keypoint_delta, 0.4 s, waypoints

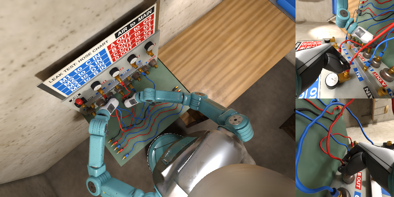R -134 1169 294, -35 81 46, -80 0 -60, 11, tips 15 28 124, 15 66 125, 6 44 74. L -215 965 240, -44 72 53, -77 0 -64, 0, tips 14 -42 123, 17 -51 125, 7 -44 70. Base. Camera 2104, 0 97 25, 100 0 0

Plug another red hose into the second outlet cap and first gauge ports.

R501497499504500503497500498t500499500i500499501m500499499 L501501499492501491509501506t501513501i497483500m500500505 B500500500
